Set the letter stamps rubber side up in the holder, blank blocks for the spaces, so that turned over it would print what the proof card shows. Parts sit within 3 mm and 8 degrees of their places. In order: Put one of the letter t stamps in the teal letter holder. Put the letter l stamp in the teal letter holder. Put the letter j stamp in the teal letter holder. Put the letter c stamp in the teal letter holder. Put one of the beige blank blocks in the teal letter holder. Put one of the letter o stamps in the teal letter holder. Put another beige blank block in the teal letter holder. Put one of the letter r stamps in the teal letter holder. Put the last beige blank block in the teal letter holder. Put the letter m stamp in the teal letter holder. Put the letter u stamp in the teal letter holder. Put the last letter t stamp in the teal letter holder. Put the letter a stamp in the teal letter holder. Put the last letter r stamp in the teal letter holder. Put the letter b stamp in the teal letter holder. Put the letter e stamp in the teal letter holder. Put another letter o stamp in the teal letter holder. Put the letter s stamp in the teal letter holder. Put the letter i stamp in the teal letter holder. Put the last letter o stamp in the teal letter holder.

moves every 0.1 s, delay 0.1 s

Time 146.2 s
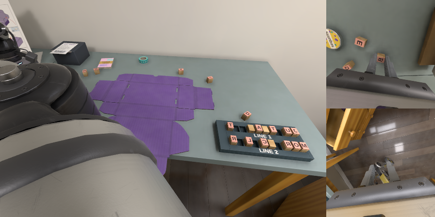C545 R601572190500600500489500401034e575530124 L373594367500600500462500407021e398534299 E554546

L500482500
L501479499
L504481499
L514481496500499500500e497494492
L525480493e496493484
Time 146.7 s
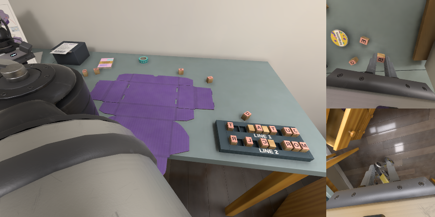C545 R601572190500600500489500401034e575530124 L376584366500600500463500407021e398529297 E554546

L539476489500498500500e495493481
L550473487500497500500
L558474485
L563478483499498499500
L564485483499497499500e499497492
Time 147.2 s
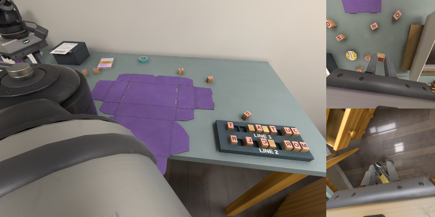C545 R601572190500600500489500401034e575530125 L402571359499600501466500406021e396524288 E554546

L564493484500497499500e500501499
L564498484500497499500e501500505
L564499483499497499500e502498511
L564500483499497499500e503498517
L564501484e505498524
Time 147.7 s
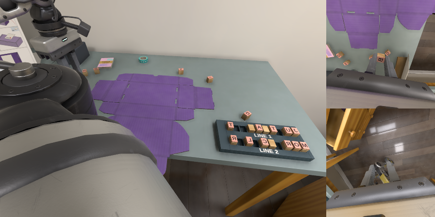C545 R601572190500600500489500401034e575530125 L436569351499600500471500404021e397523291 E554546

L564501484500498499500e508499531
L564500484500497499500e512501539
L564500484499497499500
L564500484499497499500
L565501483500497499500
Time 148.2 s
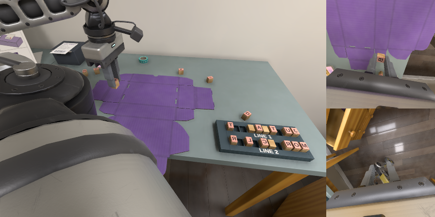C545 R601572190500600500489500401034e575530124 L470569342499600500476500403021e405523313 E554546

L564500483500497499500
L563500484500497499500
L563500484500497500500
L564500483500497500500
L564501483
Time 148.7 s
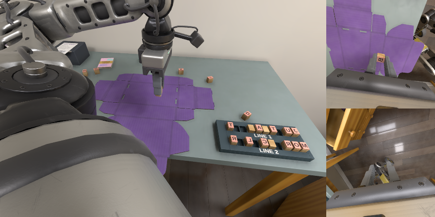C545 R601572190500600500489500401034e575530124 L503569334499600500481500402021e434531343 E554546

L564502483500497499500e577516527
L563504483500497499500e573511517
L563509483500497499500e570503508
L563516483e566503501
L562522484500498499500e560506496
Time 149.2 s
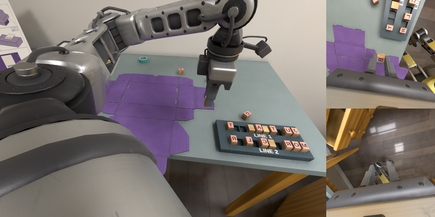C545 R602572190500600500489500401034e575530124 L537573325499600500485500401021e473537351 E554546

L558525485500498499500
L547523488500498499500
L535520491
L520513496500499499500
L509507498
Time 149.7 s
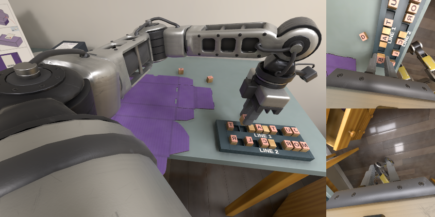C545 R601572190500600500489500401034e575530125 L559583319500600500488500401021e492540347 E554546

L503503500
L501501500
hold
hold
L500501500
L500504500
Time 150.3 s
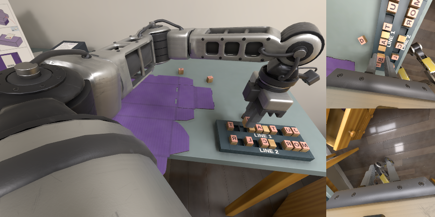C545 R601572190500600500489500401034e575530125 L560584319500600500489500401021e494541347 E554546

L500506500
L500506500500501500500
L500506500
L500506500
L500506501
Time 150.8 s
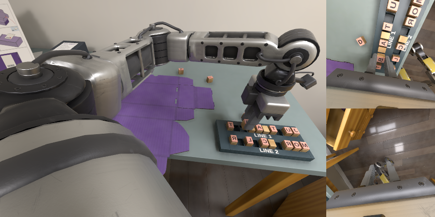C545 R601572190500600500489500401034e575530125 L560587319500600500488500401021e494542347 E554546

L500506501
L500506500
L500506499
L500505500
L500505500
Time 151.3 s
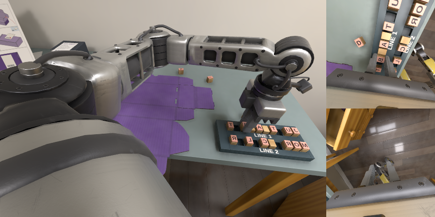C545 R601572190500600500489500401034e575530125 L560590319500600500488500401021e494544346 E554546

L500504500
L500503500
hold
hold
L500501500500500500513
hold
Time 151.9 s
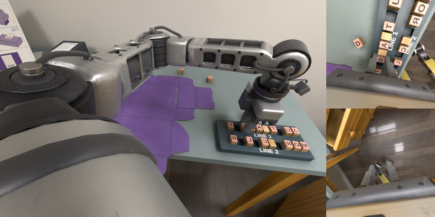C545 R601572190500600500489500401034e575530125 L560591319500600500488500401026e494544346 E554546

hold
hold
L500498500
L500491500
L498484501
L492482503
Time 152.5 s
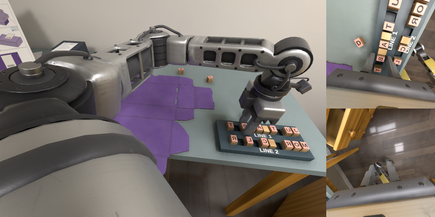C545 R601572190500600500489500401034e575530125 L560588319500600500488500401034e493543347 E554546

L482482506500501500500
L468478511500502501500
L455474515500503500500
L444474519500504500500
L438478521500504500500
